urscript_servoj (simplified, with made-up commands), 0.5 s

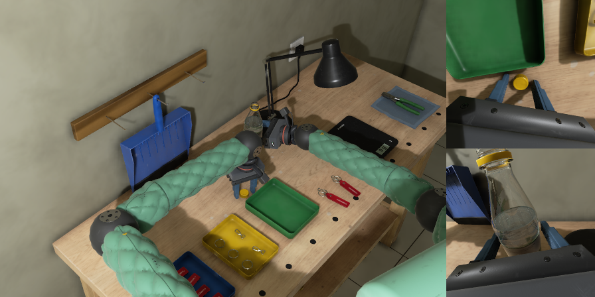R joints 71 8 -84 44 -20 28 -91, 1096 164 92, 41 89 -21, 91 -42 0, 80. L joints 72 36 -83 84 76 -85 69, 883 191 16, 0 0 -100, -37 93 0, 48. Torso joints 750. Camera -235 324 1259, 73 -4 -68, -4 -100 2
right: servoj([1.2462, 0.1458, -1.4609, 0.7731, -0.3559, 0.4915, -1.5932])
right: rq_move(69)
left: servoj([1.2606, 0.6308, -1.4413, 1.4700, 1.3183, -1.4822, 1.2106])
left: rq_move(145)
set_torso([0.750])

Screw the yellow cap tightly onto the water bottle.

right: servoj([1.2485, 0.1460, -1.4637, 0.7719, -0.3594, 0.4913, -1.5942])
right: rq_move(92)
left: servoj([1.2723, 0.6318, -1.4588, 1.4677, 1.3307, -1.4723, 1.2104])
left: rq_move(168)
